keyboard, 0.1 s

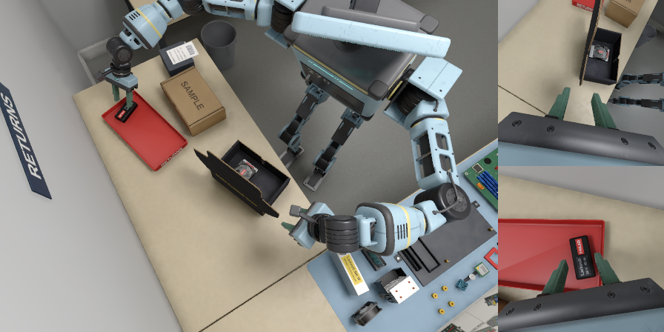R -490 1070 673, -21 89 -41, -88 1 48, 50. L 119 882 176, -40 85 33, 64 1 77, 40. Base. Camera 1958, 0 94 35, 100 0 0

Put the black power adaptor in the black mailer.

R> a1 f12 s1
